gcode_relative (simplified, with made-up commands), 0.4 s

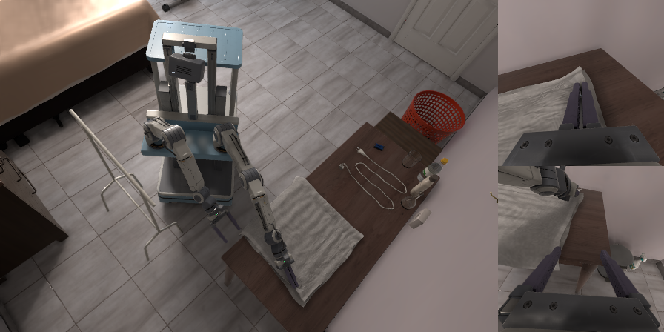R 811 244 178, 60 63 -50, 74 -67 4, 79. L 1030 547 150, 79 47 -40, 50 -87 -3, 4. Camera 1267 171 1619, -50 9 -86, -1 99 11

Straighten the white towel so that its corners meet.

T1 G91 G1 X0.0 Y0.1 Z0.0
T2 G91 G1 X9.2 Y-7.4 Z-8.2 A0.2 B-0.3 C-0.3 S5.6
